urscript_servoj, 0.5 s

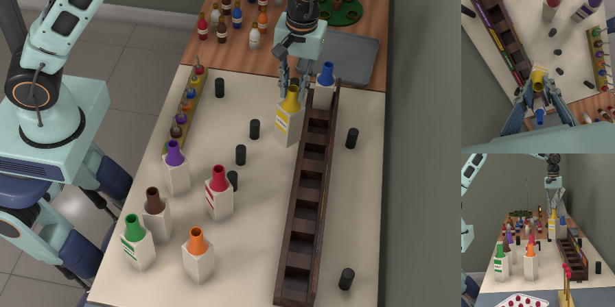R joints -16 30 -1 80 1 70 113, 560 150 1041, 0 0 -100, -99 13 1, 26. Torso joints 340. Base. Camera 606 -750 1903, -13 62 -77, 98 20 0
servoj([-0.2865, 0.5283, -0.0215, 1.3930, 0.0173, 1.2239, 1.9658])
rq_move(207)
set_torso([0.340])
set_base([0.000, 0.000, 0.0000])

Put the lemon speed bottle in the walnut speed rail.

servoj([-0.2125, 0.5711, -0.1069, 1.3338, 0.0654, 1.2382, 2.1934])
rq_move(255)
set_base([0.000, 0.000, -0.0001])
